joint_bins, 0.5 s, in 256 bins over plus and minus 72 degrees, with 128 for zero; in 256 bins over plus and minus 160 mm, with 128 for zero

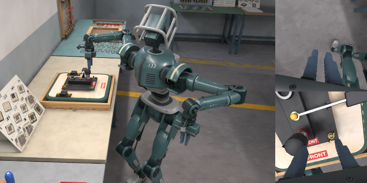R joints 80 135 -75 125 -79 92 39, 142 -528 208, 1 0 -100, -75 -66 -1, 53. L joints 72 102 -67 121 97 -93 26, 295 453 186, -1 -1 -100, 11 -99 1, 14. Torso joints 403. Base. Camera 1180 964 1030, -63 -60 -50, -71 71 4

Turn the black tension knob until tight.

123 115 132 126 128 126 140 123 128 128 128 128 128 128 128 33 128 128 128 128
